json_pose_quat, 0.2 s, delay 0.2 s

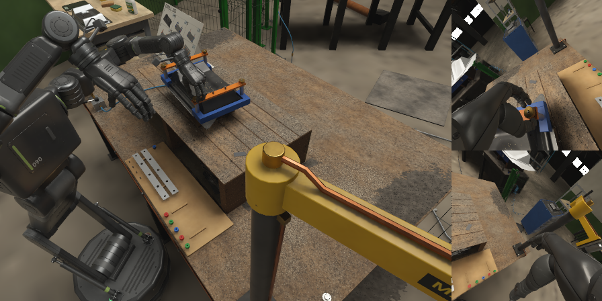R 431 71 639, 0 0 -100, 100 0 0, 96, tips 15 -12 123, 21 106 124, 4 106 125, -13 107 122, -28 104 102. L 408 456 395, 0 0 -100, -93 37 0, 30, tips 16 -25 125, 24 -69 125, 6 -70 125, -10 -42 57, -22 -41 51. Base. Camera 885 -399 1090, -27 63 -73, 94 33 -5
{"right": {"position": [0.431, 0.071, 0.639], "rotation": [0.000, -0.707, -0.707, 0.003], "gripper": 0.096, "thumb": [0.015, -0.012, 0.123], "index": [0.021, 0.106, 0.124], "middle": [0.004, 0.106, 0.125], "ring": [-0.013, 0.107, 0.122], "little": [-0.028, 0.104, 0.102]}, "left": {"position": [0.408, 0.456, 0.395], "rotation": [0.000, 0.561, -0.828, 0.000], "gripper": 0.030, "thumb": [0.016, -0.025, 0.125], "index": [0.024, -0.069, 0.125], "middle": [0.006, -0.070, 0.125], "ring": [-0.010, -0.042, 0.057], "little": [-0.022, -0.041, 0.051]}, "base": [0.000, 0.000, 0.000]}

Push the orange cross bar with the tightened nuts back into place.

{"left": {"position": [0.408, 0.457, 0.403], "rotation": [0.001, 0.626, -0.780, 0.001], "gripper": 0.036, "thumb": [0.016, -0.022, 0.125], "index": [0.024, -0.071, 0.125], "middle": [0.006, -0.072, 0.125], "ring": [-0.010, -0.041, 0.064], "little": [-0.021, -0.039, 0.059]}}
